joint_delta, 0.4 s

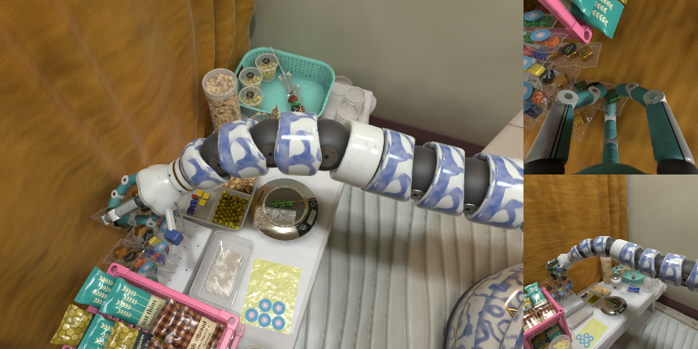R joints -43 27 8 5 34 -16 -10, 943 475 554, 49 72 -49, 61 12 79, 17, tips 0 -16 146, 15 8 146, -15 8 147. Torso joints 16. Camera 570 471 1185, 32 -32 -89, -74 -67 -3

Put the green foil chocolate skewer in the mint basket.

R497504502500495497505485t500503499i498501499m508496496
